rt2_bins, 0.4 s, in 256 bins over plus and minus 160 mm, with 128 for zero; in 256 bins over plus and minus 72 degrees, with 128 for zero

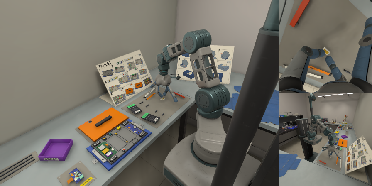R 536 -209 863, 0 0 -100, 6 100 0, 7, tips 0 -14 156, 123 0 139, 0 12 155, -123 0 139. Base. Camera -138 514 1473, 68 -52 -52, -63 -78 -4

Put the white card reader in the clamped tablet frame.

0 128 128 125 128 128 128 230 128 128 128 128 128 128 128 128 128 128 128 128 128 128 128
